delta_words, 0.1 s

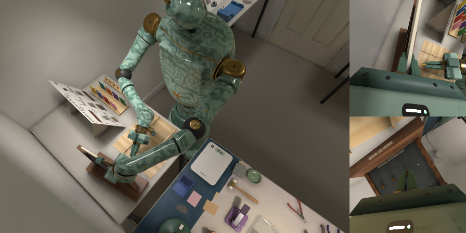R -221 1016 360, -32 45 -84, 80 -34 -49, 5. L -279 881 257, -52 81 29, 49 0 87, 8. Base. Camera 1156, 0 87 50, 100 0 0

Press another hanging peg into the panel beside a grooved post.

R right 4 up 4 near 48 tipnear 6 cw 1 tipleft 2 close 5 L down 11 near 1 tipaway 0 close 8 B500500500
